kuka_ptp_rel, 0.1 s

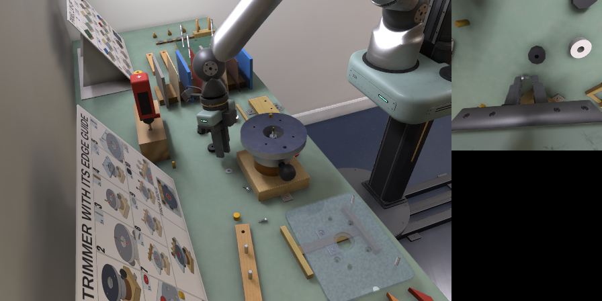R joints -11 51 -6 83 26 48 38, 639 132 31, -1 26 -97, -75 -64 -17, 19. Torso joints 526. Base. Camera 837 805 641, -22 -72 -66, -94 33 -5

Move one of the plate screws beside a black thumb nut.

PTP_REL {A1 -0.19, A2 0.38, A3 0.06, A4 -1.01, A5 -1.77, A6 0.47, A7 -2.33}
GRIP(0.5)
